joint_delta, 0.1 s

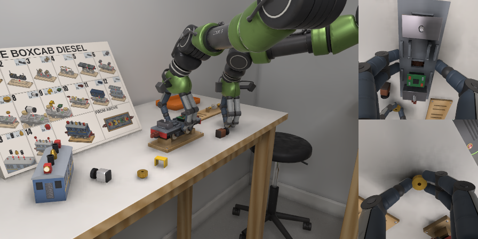R joints -10 2 75 -34 -55 -118, 498 -194 19, -4 3 -100, -78 62 5, 14, tips 0 -16 144, 12 15 145, -12 15 146. L joints -28 15 65 -22 -46 -144, 556 5 58, -3 0 -100, 100 -3 -3, 49, tips 0 33 145, 12 -34 147, -12 -34 146. Torso joints 843. Base. Camera 26 689 351, 58 -76 -31, -79 -61 2

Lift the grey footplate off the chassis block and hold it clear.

R500500500500500500486t500509497i500494498m500492497 L500496518505488494485t500469489i500527492m500527493 B500500500
